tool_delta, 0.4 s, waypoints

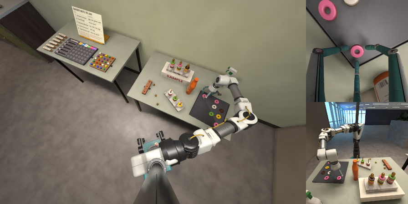R 560 1007 471, 0 100 0, -100 0 6, 57, tips 0 -35 199, 30 18 199, -30 17 199. Base. Camera 1038, -1 93 37, 100 1 0

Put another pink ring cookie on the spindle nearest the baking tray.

R500500511500500500491t500504500i496497500m504498500 B500500500
